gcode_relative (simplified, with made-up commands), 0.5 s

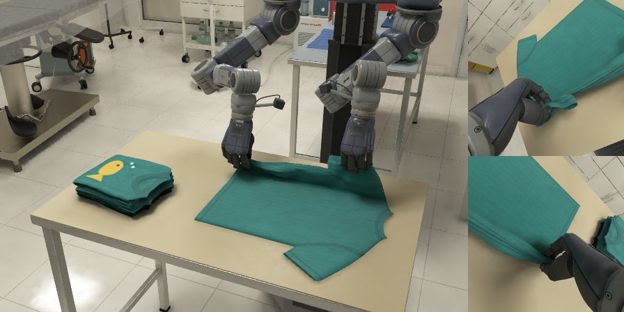R 497 -155 38, -39 0 -92, 92 0 -39, 0, tips 14 41 123, 21 54 125, 4 54 124, -13 49 122, -28 51 109. L 497 134 95, -37 0 -93, -93 0 37, 0, tips 16 -42 122, 22 -58 125, 5 -56 124, -12 -53 122, -28 -55 110. Base. Camera 1663 326 729, -81 -36 -47, -40 92 -1

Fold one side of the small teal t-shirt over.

T1 G91 G1 X8.3 Y-0.3 Z1.5 A0.0 B10.5 C0.0 S0.0
T2 G91 G1 X37.7 Y-0.2 Z-3.3 A-0.1 B8.1 C-0.1 S0.0
